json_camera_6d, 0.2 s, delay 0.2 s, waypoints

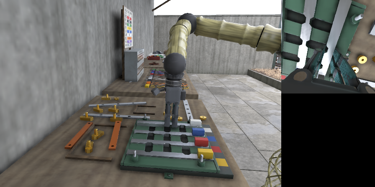R 123 111 844, -3 96 26, 13 -26 96, 26. Base. Camera 373, 1 -97 -26
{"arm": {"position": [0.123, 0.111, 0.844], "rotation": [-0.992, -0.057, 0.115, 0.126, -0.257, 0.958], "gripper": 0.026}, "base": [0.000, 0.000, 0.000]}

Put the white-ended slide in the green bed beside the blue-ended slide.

{"arm": {"position": [0.123, 0.114, 0.845], "rotation": [-0.992, -0.035, 0.120, 0.125, -0.258, 0.958], "gripper": 0.000}, "base": [0.000, 0.000, 0.000]}
